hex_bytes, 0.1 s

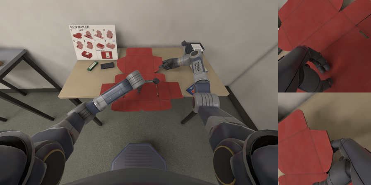R 151 485 577, -93 33 -17, 4 55 83, 75, tips 15 2 125, 23 93 125, 6 92 125, -10 40 66, -21 39 60. L -3 541 401, 0 100 -4, 4 -5 -100, 17, tips 15 -29 124, 23 -61 124, 6 -63 124, -10 -40 66, -21 -39 59. Base. Head 0 55. Camera 1318, 0 82 57, 100 0 0

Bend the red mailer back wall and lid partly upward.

83175D7D47BB7B371638C800800800800800800800800800800800800800800800800800800800800800BD38008008008007EC7FF7FF7FF80D800800800800800800800800800800800
